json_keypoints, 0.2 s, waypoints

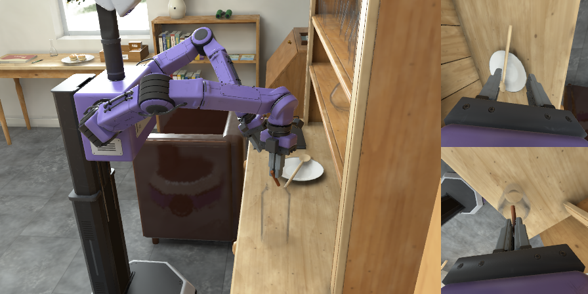R 608 -290 249, -4 -7 -100, 86 -50 0, 9. L 573 74 154, 52 -4 -86, -81 30 -50, 51. Camera 587 -1363 863, -12 89 -44, 99 11 -3
{"right": {"points": [612.8, -280.8, 368.4, 595.3, -282.3, 248.8, 620.0, -296.7, 248.8]}, "left": {"points": [511.4, 79.0, 257.0, 544.6, 84.3, 136.5, 602.0, 63.4, 172.1]}}

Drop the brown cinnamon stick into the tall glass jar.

{"right": {"points": [615.0, -277.4, 350.2, 589.2, -274.1, 230.6, 630.4, -298.1, 230.6]}, "left": {"points": [511.4, 78.7, 257.0, 544.5, 83.9, 136.4, 601.8, 63.1, 172.0]}}
